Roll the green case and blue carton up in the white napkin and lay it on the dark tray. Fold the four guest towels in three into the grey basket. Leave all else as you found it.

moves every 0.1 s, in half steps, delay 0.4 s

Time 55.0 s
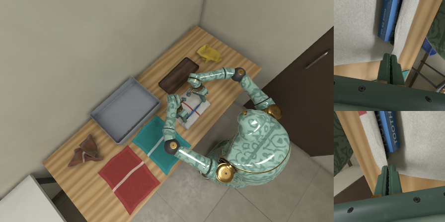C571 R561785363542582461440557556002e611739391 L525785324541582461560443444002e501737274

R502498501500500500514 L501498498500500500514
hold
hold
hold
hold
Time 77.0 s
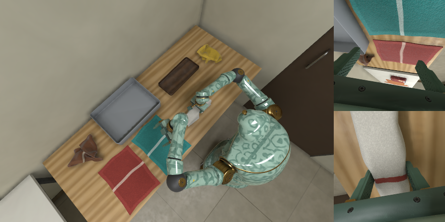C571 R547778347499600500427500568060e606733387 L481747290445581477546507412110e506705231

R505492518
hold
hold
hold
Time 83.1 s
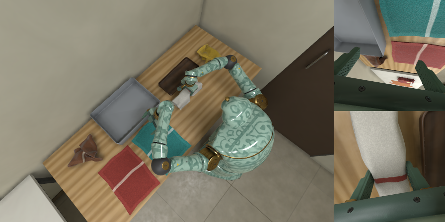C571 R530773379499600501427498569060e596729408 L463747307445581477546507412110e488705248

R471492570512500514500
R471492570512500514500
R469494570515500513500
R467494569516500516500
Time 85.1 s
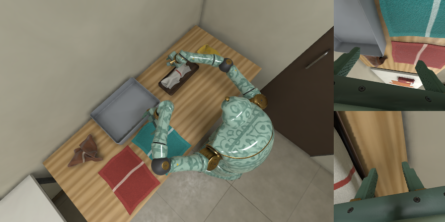C571 R498770440458581540441442556049e592736407 L463747307445581477546507412110e488705248

R501498498500500500497
hold
R502498501500500500497
hold
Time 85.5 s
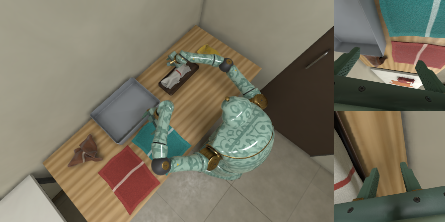C571 R497770440457581540441441555043e592736408 L463747307445581477546507412110e488705248

R501498498500500500497
R501498498
R501498498500500500497
hold
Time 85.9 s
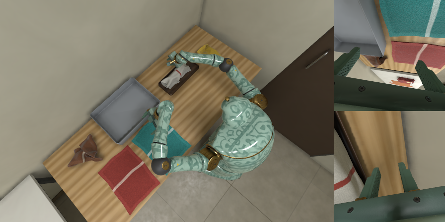C571 R498770440457581540441441555037e592736408 L463747307445581477546507412110e488705248

R503498499500500500497
hold
R502498501500500500497
R500498500
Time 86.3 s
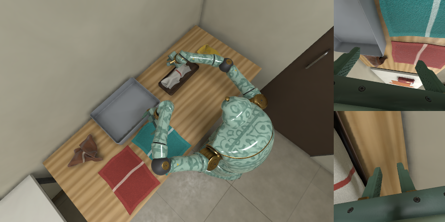C571 R497770440457581540441441555031e592736408 L463747307445581477546507412110e488705248

R501498498500500500497
R501498498
R500498500502500501497
hold
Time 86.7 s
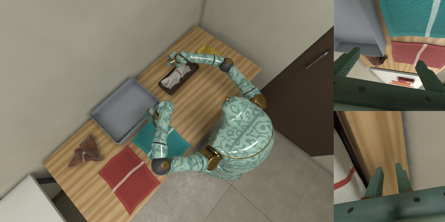C571 R498770440457581540441441556025e592736408 L463747307445581477546507412110e488705248

R503500499500500500497
R503498499
R503498499500500500497
hold
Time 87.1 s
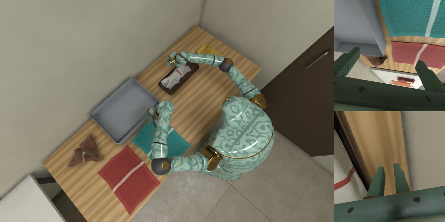C571 R497770440457581541441441555019e592736408 L463747307445581477546507412110e488705248

R501498498500500500497
hold
R500498500500500500497
hold
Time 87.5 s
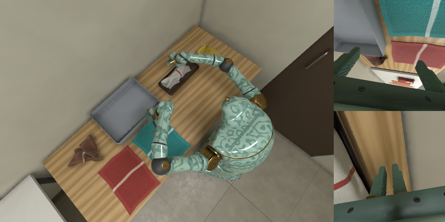C571 R498770440457581541441441555013e592736408 L463747307445581477546507412110e488705248

R503500497498500499511
R513502487494500494500
R521506480487500487535
R531508470482500479500
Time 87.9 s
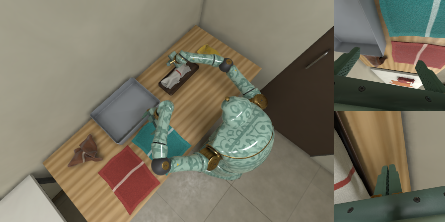C571 R497770440457581541441441555002e592736408 L463747307445581477546507412110e488705248

R537512464476500475540
R538512460477500474535
R540512461475502473540
R541510459475502473524
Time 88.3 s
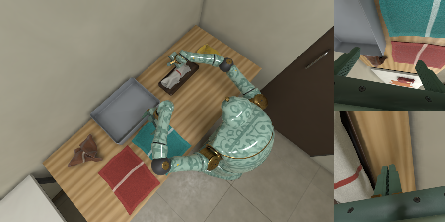C571 R500771437462586535438449559010e592735407 L463747307445581477546507412110e488705248

R535522463477500474513
R528510471483500480500
R520500477487500487500
R512498489
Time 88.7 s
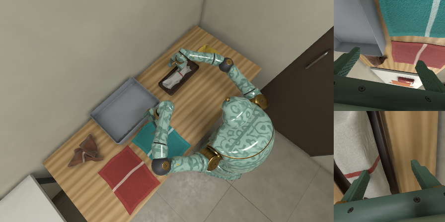C571 R509773429480596519430472566085e590731405 L464747307445581478546507412110e488705248

hold
hold
hold
R506508496497500495503
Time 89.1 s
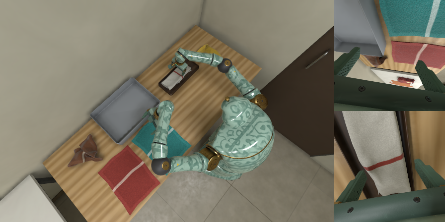C571 R513775423492599507428489568095e588731403 L463747307445581478546507412110e488705248

R513518494492500491507
R515526492490500491500
R515530492490500491500
R509530492494500494500
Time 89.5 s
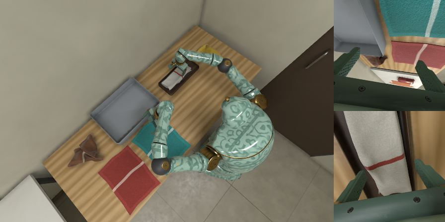C571 R514775423492599507428490568097e588731403 L463747307445581477546507412110e488705248

R503526497
R503524499
R503522499
R501520498
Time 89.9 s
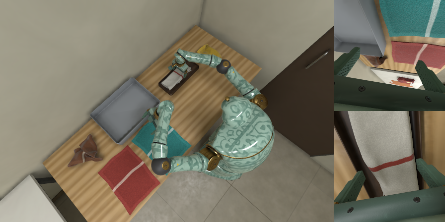C571 R516781422499600500427499568102e587733403 L463747307445581477546507412110e488705248

R500518500
R502516501
R503514499
R501508498
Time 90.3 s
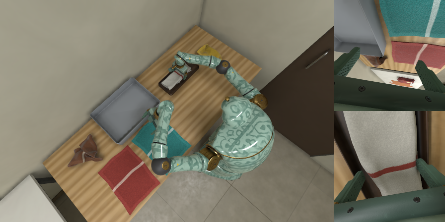C571 R516787421500600500427500569102e587736404 L463747307445581477546507412110e488705248

R500504500
hold
hold
hold
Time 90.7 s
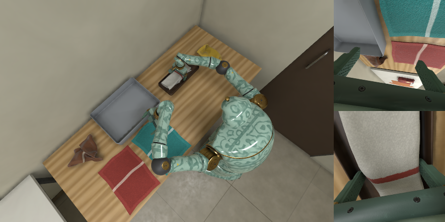C571 R517790421500600500427500569102e587738404 L463747307445581477546507412110e488705248

hold
R503500499500500500497
R503502499500500500494
R503502499
R501504498
hold
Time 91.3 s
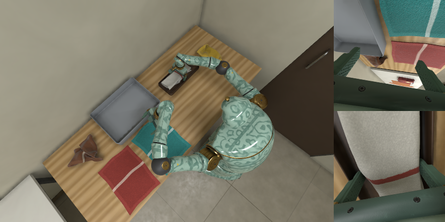C571 R516791421500600500427500569102e587738404 L463747307445581477546507412110e488705248

hold
hold
hold
R503504497499500497497
hold
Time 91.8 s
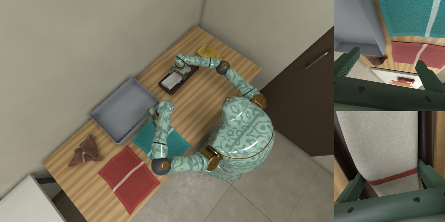C571 R516791421499600500427499569096e587739404 L463747307445581478546507412110e488705248

R503504497499500497497
hold
R503504499498500499497
hold
R503504497499500497497
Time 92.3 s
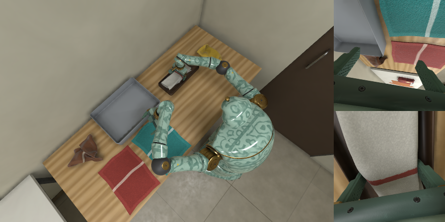C571 R516791421499600501427499569093e587739404 L463747307445581477546507412110e488705248

hold
R503504499499500497497
hold
R503504497498500499497
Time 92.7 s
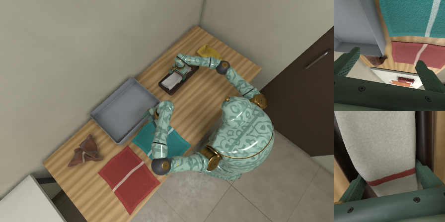C571 R516791421499600500427499569088e588739405 L463747307445581477546507412110e488705248

hold
R503504499499500497497
hold
R501504498499500497497
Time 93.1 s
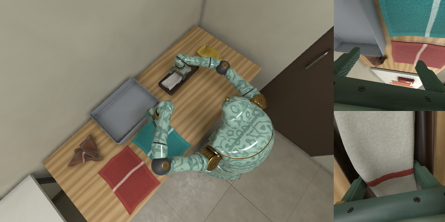C571 R516791421499600501427499569082e587739404 L463747307445581478546507412110e488705248

hold
R503504497498498499497
hold
R503504497499500497497
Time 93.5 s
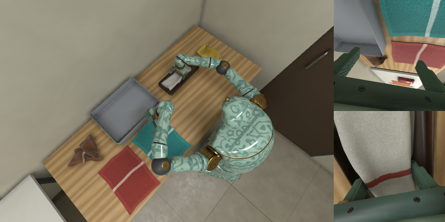C571 R516791421499600501428499569076e587739404 L463747307445581478546507412110e488705248

hold
R501504498499500497497
hold
R503504497498500499497
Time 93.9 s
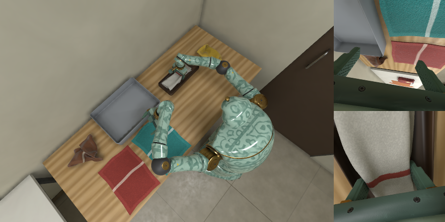C571 R517791421499600500427499568070e588739405 L463747307445581477546507412110e488705248

hold
R503504499500500500497
hold
R503504499499500497497
